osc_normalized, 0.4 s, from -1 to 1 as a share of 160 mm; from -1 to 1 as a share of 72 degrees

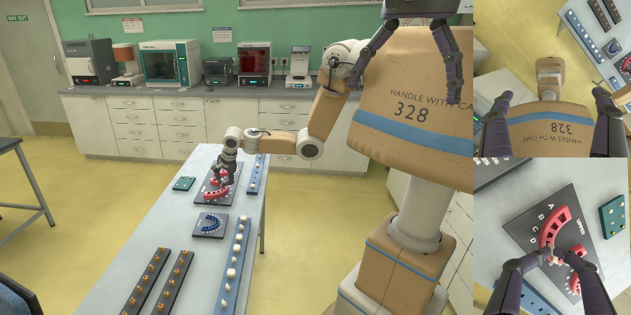R 201 -648 69, 4 -31 -95, 14 -94 31, 1, tips 0 -9 145, 0 8 146. L 281 -43 576, 0 0 -100, 0 -100 0, 126, tips 0 75 146, 0 -74 147. Base. Camera 749 117 679, -56 -68 -46, -76 65 -3

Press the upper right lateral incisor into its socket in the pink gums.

[-0.003, -0.005, -0.037, 0.001, 0.001, 0.007, 1.00, 0.000, 0.000, 0.000, 0.000, 0.000, 0.000, 0.000, 0.000, 0.000, 0.000, 0.000, 0.000, -1.00, 0.000, 0.000, 0.000, 0.000, 0.000, 0.000, 0.000, 0.000, 0.000]
